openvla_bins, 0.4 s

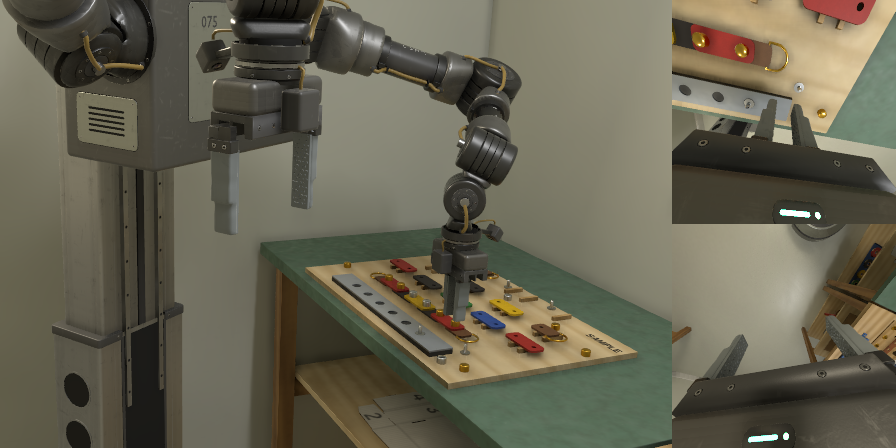R -65 -16 811, -5 96 27, 52 -20 83, 110. L 208 153 1522, -5 96 26, 41 26 -87, 21. Base. Camera 627, 5 -96 -27

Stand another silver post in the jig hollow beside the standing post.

128 128 128 128 128 128 255 139 155 127 128 128 128 50 128 128 128
